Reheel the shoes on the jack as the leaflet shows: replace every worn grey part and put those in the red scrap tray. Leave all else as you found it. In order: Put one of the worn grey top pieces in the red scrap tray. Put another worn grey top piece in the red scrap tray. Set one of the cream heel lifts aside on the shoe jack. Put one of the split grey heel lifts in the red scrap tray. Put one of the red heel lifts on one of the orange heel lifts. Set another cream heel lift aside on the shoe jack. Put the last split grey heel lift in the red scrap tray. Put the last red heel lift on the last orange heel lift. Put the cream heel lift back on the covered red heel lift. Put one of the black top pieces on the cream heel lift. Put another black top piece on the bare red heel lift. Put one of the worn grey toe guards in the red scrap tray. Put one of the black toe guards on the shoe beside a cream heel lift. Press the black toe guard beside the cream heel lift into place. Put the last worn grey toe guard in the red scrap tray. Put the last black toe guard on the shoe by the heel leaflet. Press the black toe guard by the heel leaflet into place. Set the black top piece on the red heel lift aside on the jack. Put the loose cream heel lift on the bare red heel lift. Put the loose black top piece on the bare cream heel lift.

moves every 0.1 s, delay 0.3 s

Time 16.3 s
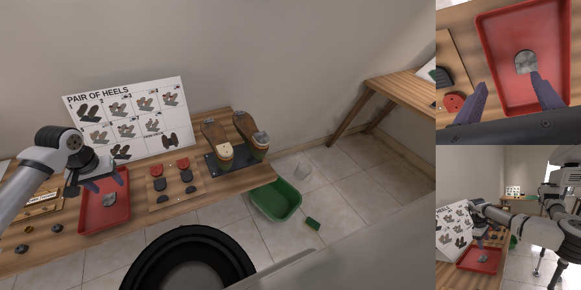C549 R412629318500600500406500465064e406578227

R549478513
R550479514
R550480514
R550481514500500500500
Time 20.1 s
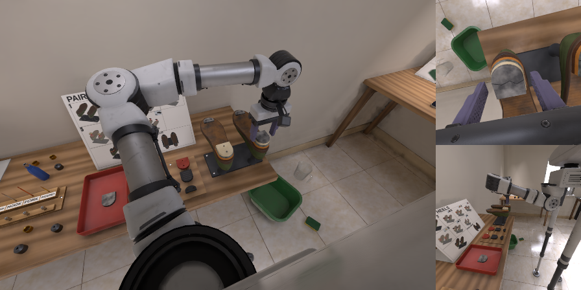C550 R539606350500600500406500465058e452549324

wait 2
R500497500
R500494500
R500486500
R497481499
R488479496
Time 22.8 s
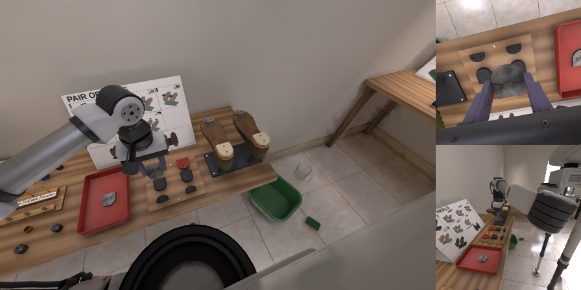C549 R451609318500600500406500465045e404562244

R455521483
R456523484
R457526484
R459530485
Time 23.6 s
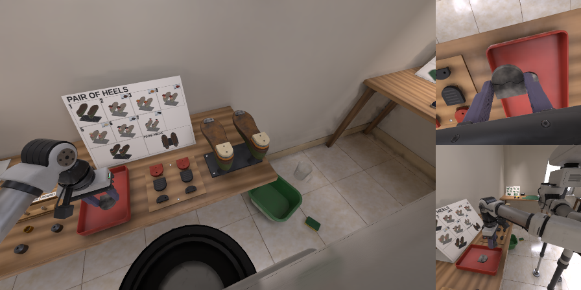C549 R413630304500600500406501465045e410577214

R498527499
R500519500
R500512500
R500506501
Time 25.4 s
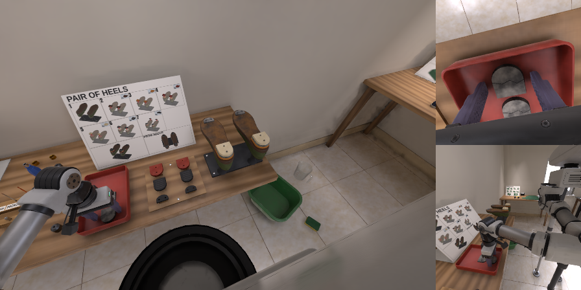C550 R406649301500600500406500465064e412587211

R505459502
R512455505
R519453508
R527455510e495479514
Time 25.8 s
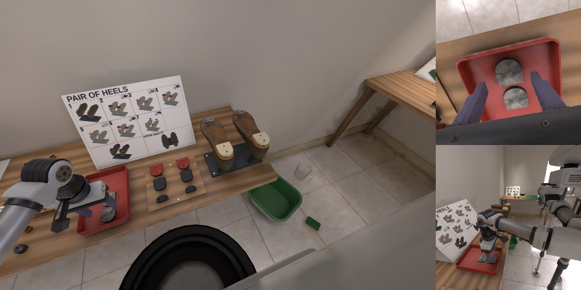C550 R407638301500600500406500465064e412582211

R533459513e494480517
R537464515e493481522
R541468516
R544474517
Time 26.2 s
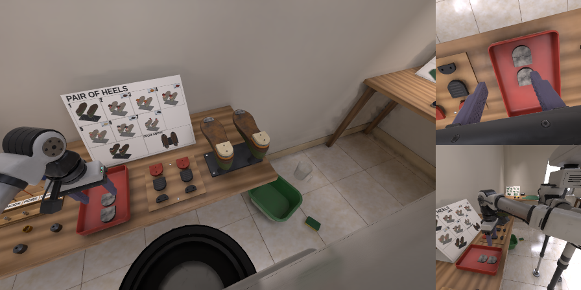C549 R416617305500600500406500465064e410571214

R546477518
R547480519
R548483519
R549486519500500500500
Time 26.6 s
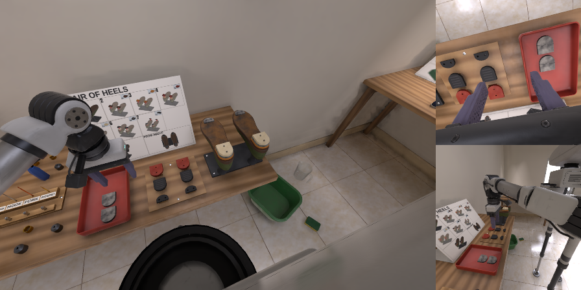C550 R435605312500600500406500465064e407563225

R550488520e504475546
R550491520e507475547
R550493520e510478549
R551495520e514479550
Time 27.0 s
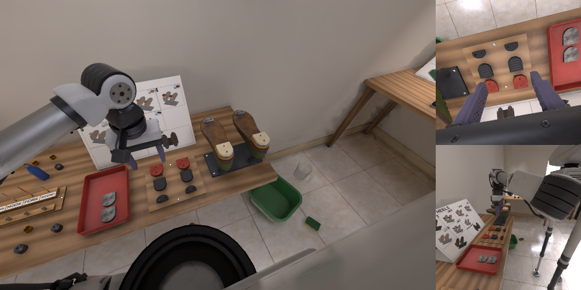C550 R456597320500600500406500465064e406554243

R551497521e514492555
R551499520e516502559
R550502520e521499556
R548505519e523503553
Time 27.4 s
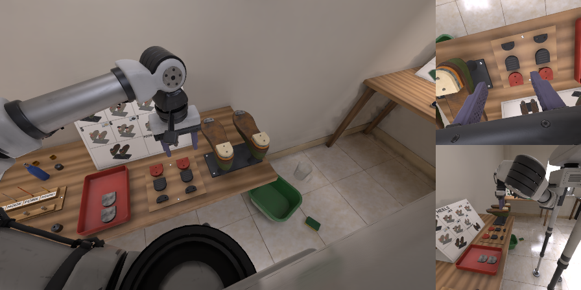C550 R478595328499600500406499465064e411543264

R543508517e522511549
R531511513e517511535
R519512508
R508508503
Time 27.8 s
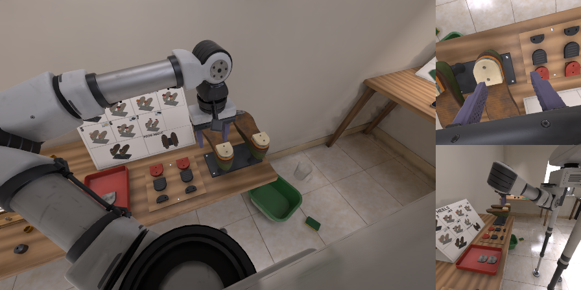C549 R499596337500600499406500465064e420543289

hold
R500500500
hold
R500501500
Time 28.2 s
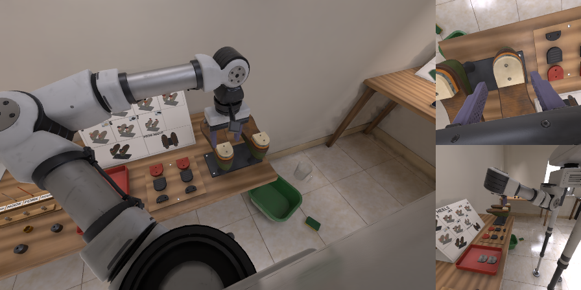C550 R507600339500600499406500465064e425546300

R500509499
R500518499
R500519499
R500514499
R500507499
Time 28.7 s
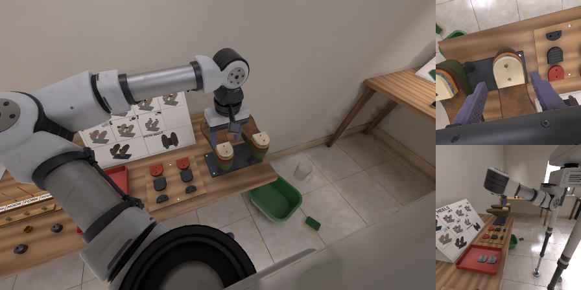C549 R507601339500600500406500465064e425547300

hold
hold
R500500500500500500475
hold
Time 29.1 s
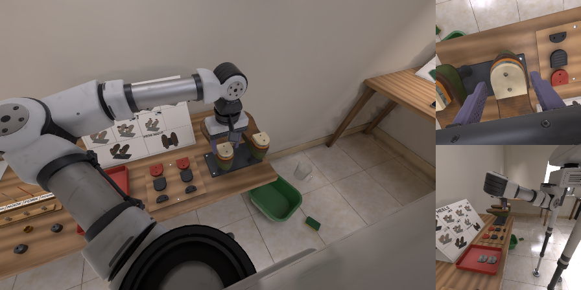C550 R507607339500600500406500465064e425549300

hold
hold
hold
hold
hold
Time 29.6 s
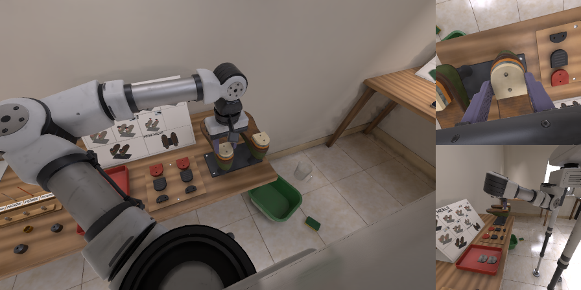C550 R507607339500600500406500465047e425549300

hold
R500495501
R500489501
R500484500
R499480503
R494480515
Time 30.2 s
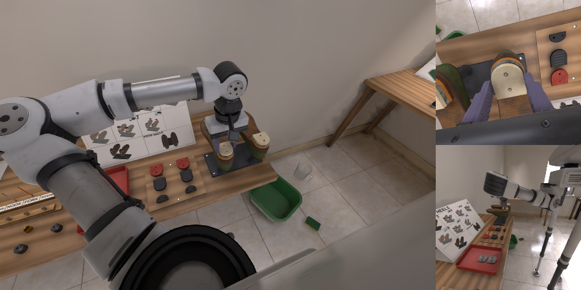C550 R507606339500600499406500465046e425549300

R489485530
R484497541
R483511545
R486524535
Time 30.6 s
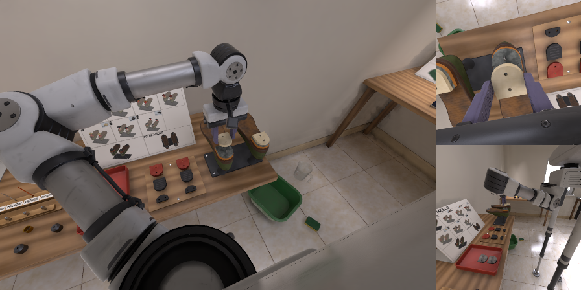C549 R505598344500600500406500465046e425546300

R492532522
R496528510
R499518503
R500511500
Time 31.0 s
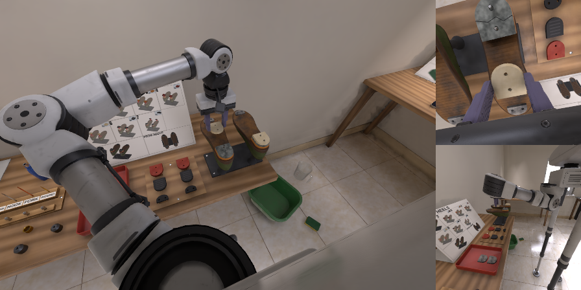C550 R499604360500600499406500465046e427551304

R500508500
hold
hold
hold
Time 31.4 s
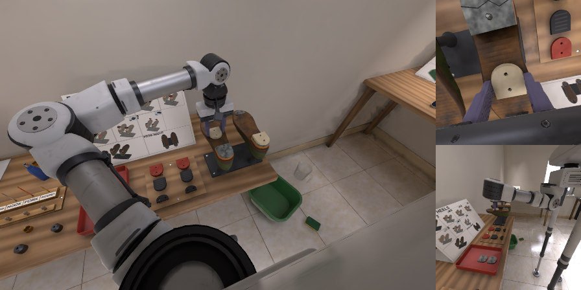C550 R498611361500600500406500465046e427555306

R500500500500500500518
hold
hold
hold
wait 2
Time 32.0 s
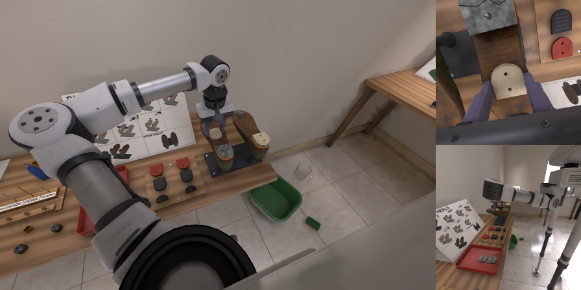C550 R498612361500600500406500465047e427556306

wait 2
R500491500
R501482499
R502474494
R505470487
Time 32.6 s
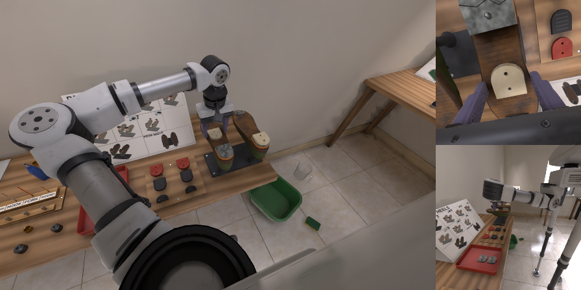C550 R498612361500600500406500465064e427556306

R510475475
R513483465
R514494462
R513503465
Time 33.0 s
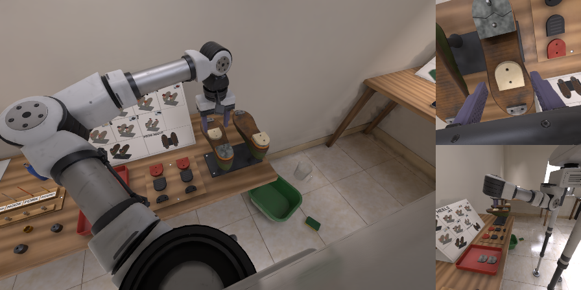C550 R500602359500600500406500465064e427551304

R509509475
R506510485
R503507493
hold
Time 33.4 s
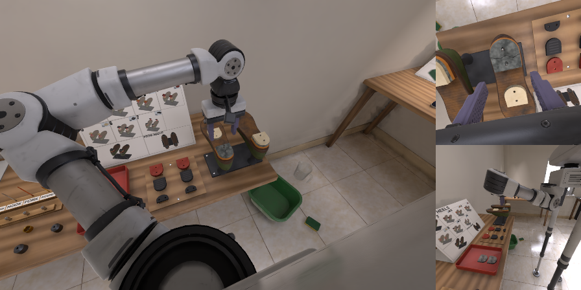C549 R505599343500600500406500465064e426547300

hold
hold
R500510499e500501500
R500520499
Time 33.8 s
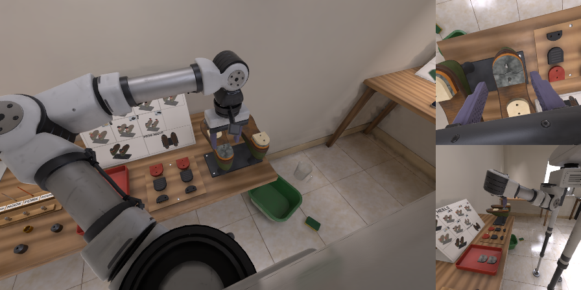C550 R507601339500600500406500465064e425548300

R500520499
R501514500
R501507500
hold
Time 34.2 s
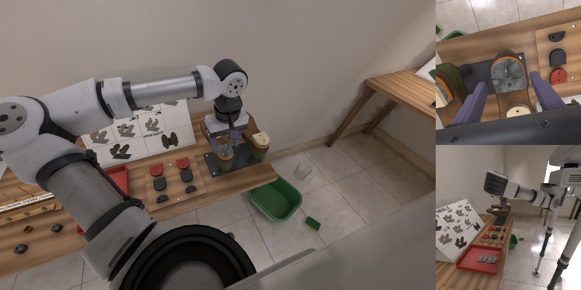C550 R507607339500600500406500465064e425549300

hold
hold
R500500500500501500478
hold
hold
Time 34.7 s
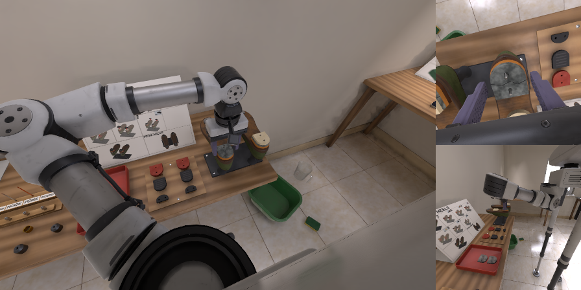C550 R507609339500600500406500465064e425550301

hold
hold
hold
hold
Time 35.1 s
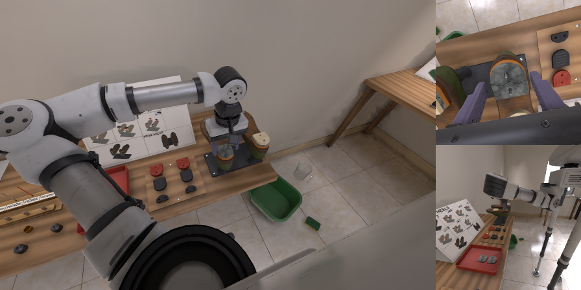C550 R507609339500600500406500466060e424550301

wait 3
R500496500
R500491500
R500486500
R500484500
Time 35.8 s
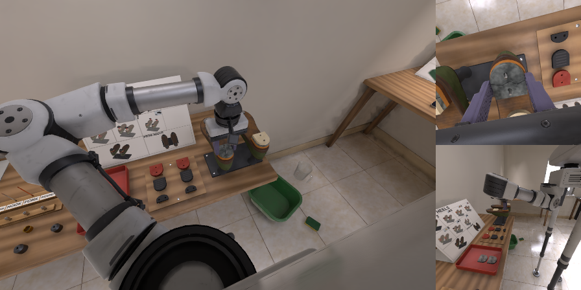C550 R507609339500600500406500466049e424550301

R500484501
R497485500
R485485497
R471486493
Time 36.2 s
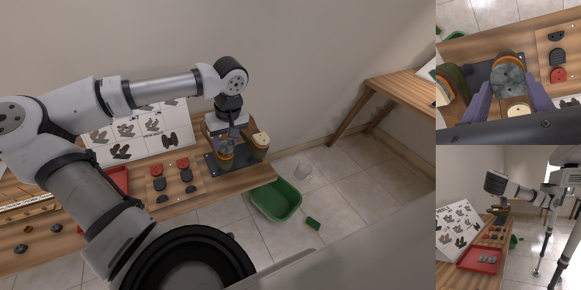C550 R507603339500600500406500466049e425548300

R459493490
R452501488
R449507487
R449509487
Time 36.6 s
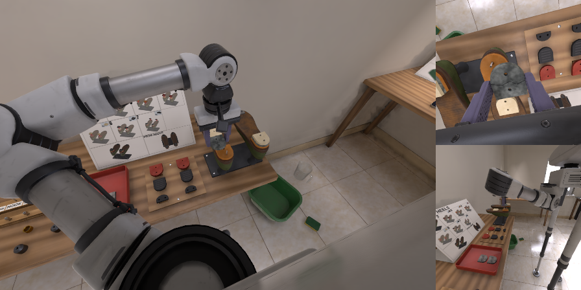C550 R498597337501600500406501466049e421547294

R449511488
R450512488
R450513488e489516455
R450514488e493511455
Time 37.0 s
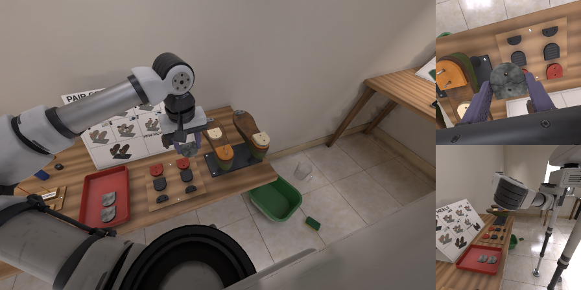C550 R476600332501600500406501466049e410554275

R451516488500499500500e497501453
R452517488e500500457
R451517489e501508465
R452518489
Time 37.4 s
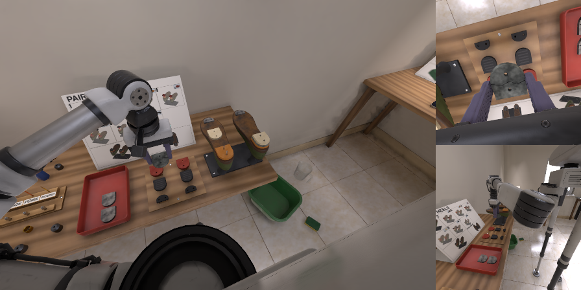C550 R454606327501600500406501466049e405562255

R452520489
R453522489
R454524489
R455525489
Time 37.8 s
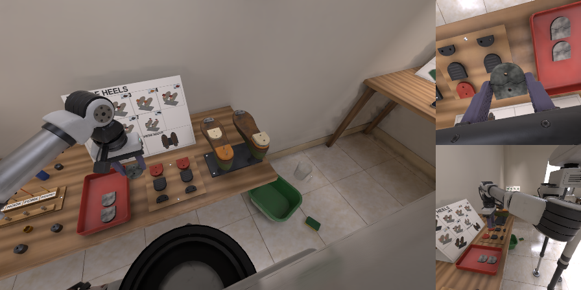C550 R436613323501600500406501465049e405565238

R457528490
R461531491
R470534493
R480534495
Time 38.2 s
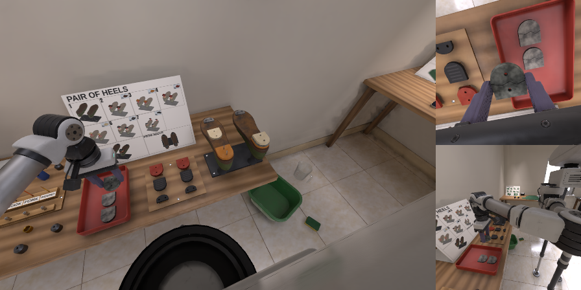C550 R413625317501600500406501465049e406572228

R490531498
R498527500
R500520500
R500512500
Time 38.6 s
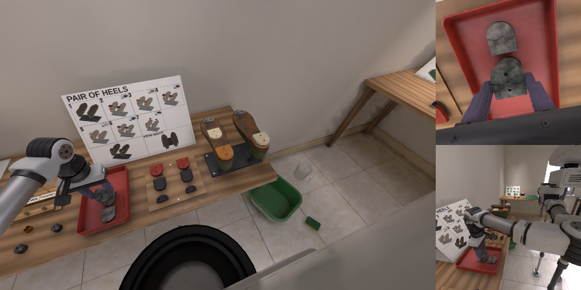C550 R401639315501600500406501465049e407579224

R500505500
hold
R501500500
hold
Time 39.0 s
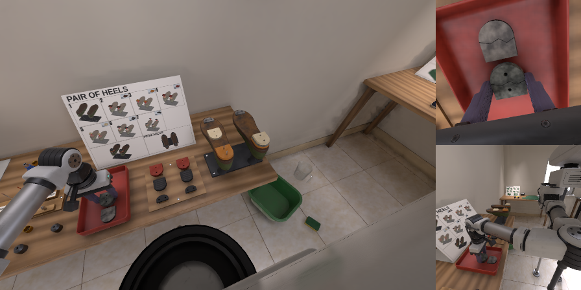C550 R401647315500600500406500465049e407583224

R500500500500500500515
hold
hold
hold
hold
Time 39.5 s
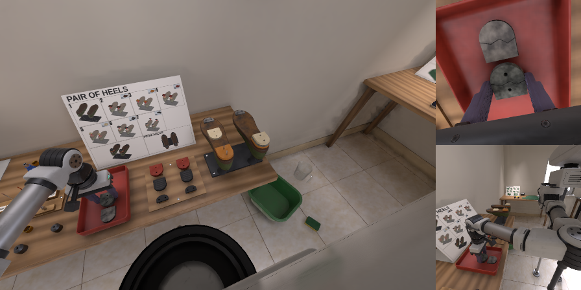C550 R401647315500600500406500465049e407584224

hold
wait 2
R500490500
R501479501
R507472505
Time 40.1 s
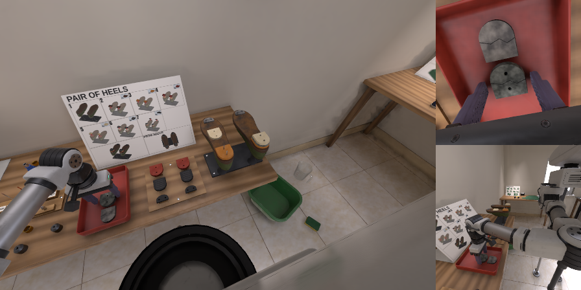C550 R401647315500600500406500465064e407584224

R515471511
R526478518e495491519
R535486524e494495527
R540493528e494498532
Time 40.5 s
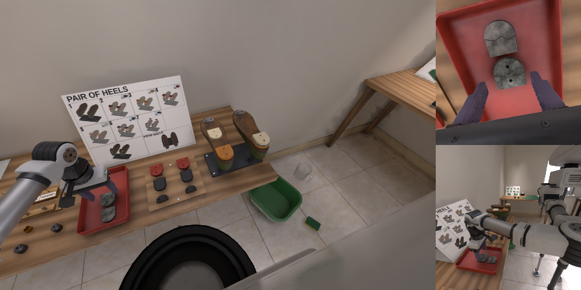C549 R402639316500600500406500465064e407579225

R540498529e495500534
R541503529e496502536
R540506528e498504538
R536508526
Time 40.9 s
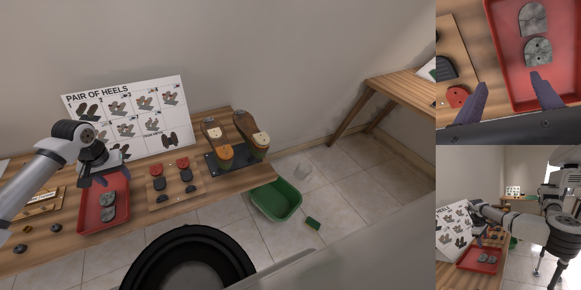C550 R416632325500600500406500465064e404576235

R532510522
R524511516
R515510511
R506506505
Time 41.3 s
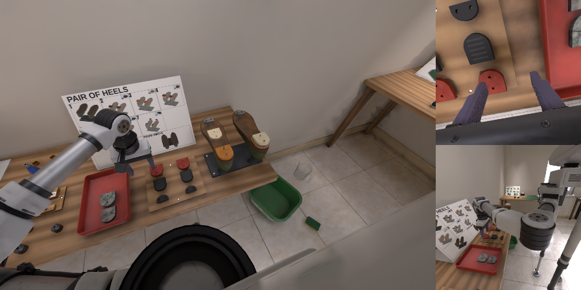C550 R431634336500600500406500465064e403578251

hold
R500500500
hold
R500501501
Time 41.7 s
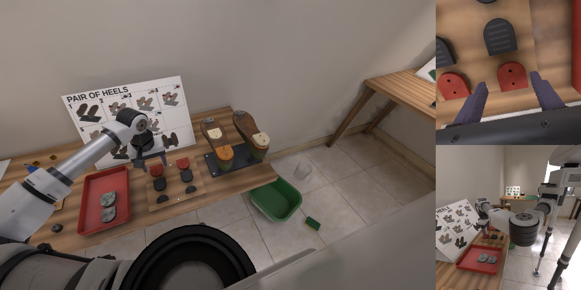C550 R441639342500600500406500465064e404580259

R496508504
R493515506
R495518504500501500500
R498516502
R500510501
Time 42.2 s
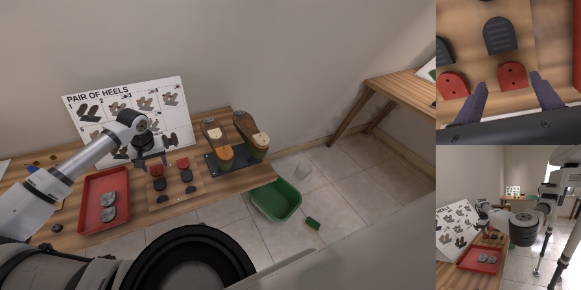C549 R440640343500600500406500465064e404581260

hold
hold
hold
R500499499500500500478
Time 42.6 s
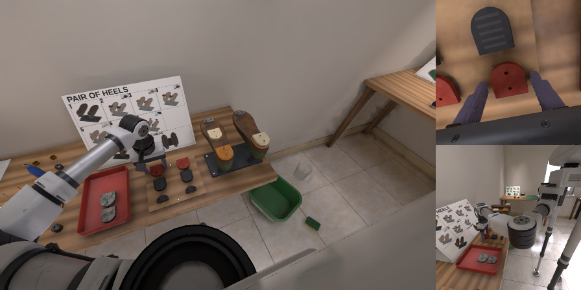C550 R439647344501600500406501466064e404584260

hold
R500500500
hold
hold
hold
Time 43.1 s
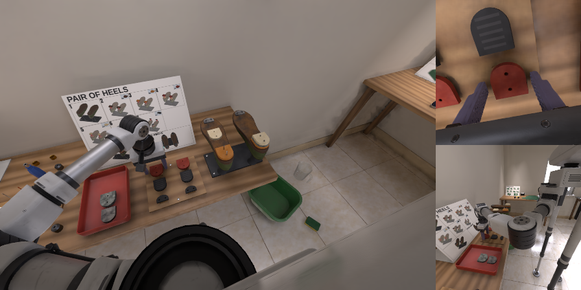C550 R439647344501600500406501466064e404583260

hold
hold
R500491500500500500504
R501481500
R506470499
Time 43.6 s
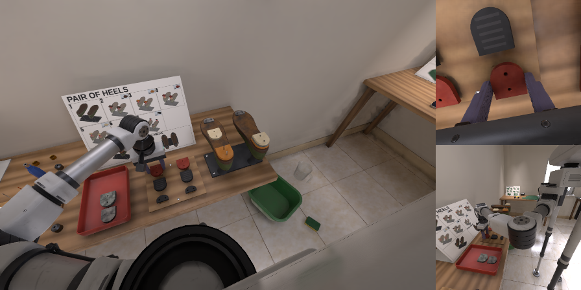C550 R439647344501600500406501466048e404583260

R514463499
R524459499
R532458499e503482516
R537460498
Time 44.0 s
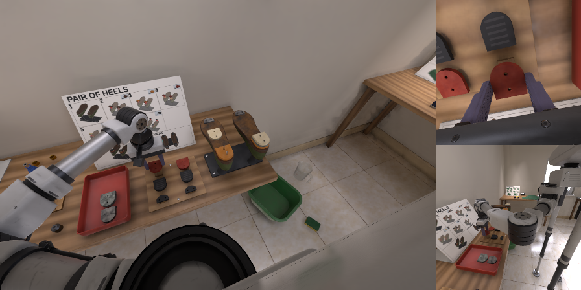C550 R441637344500600500406501466049e404579260

R540463497500499500500
R542465497
R544466497
R545468497
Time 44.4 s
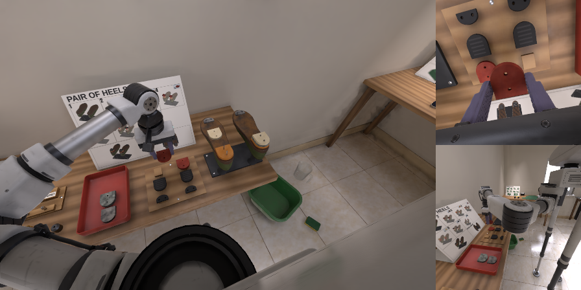C550 R455619343500600500406500466049e405571266

R546471497
R548474498
R549476498
R551481497
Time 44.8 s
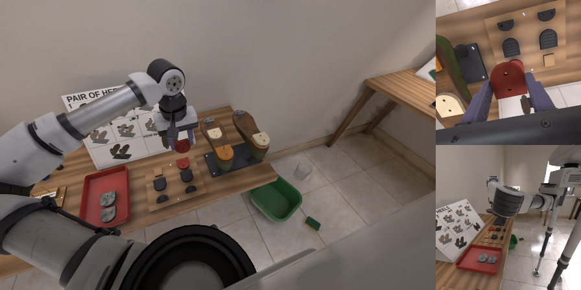C550 R472606342500600500406500465049e409561277

R551488497
R542504497
R529519498
R515522499
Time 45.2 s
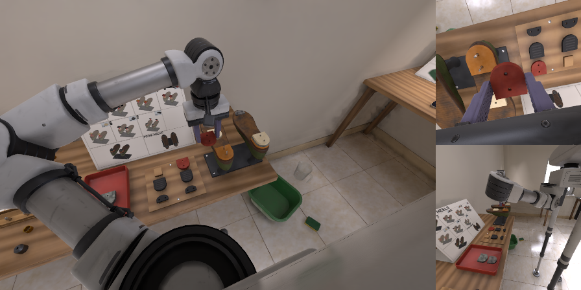C550 R493596340500600500406500465049e418552291

R505517500
R500509500
hold
hold
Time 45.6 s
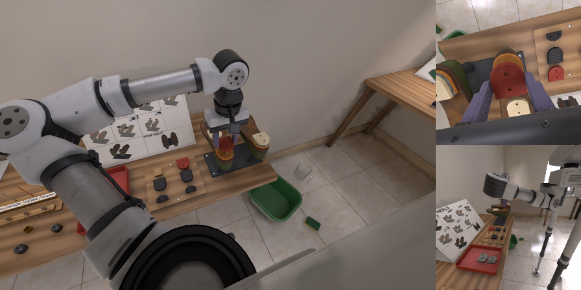C550 R507602339500600500406500465049e425551301

R500500500
hold
R500502500
R500505499
R500506499
R500505500
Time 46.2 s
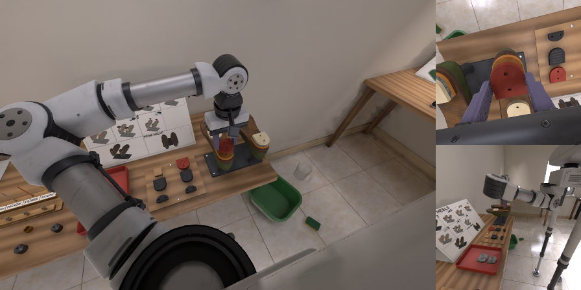C550 R507603339501600500406500465049e424552301

R500505500
R501505500
R500504500
R500504500
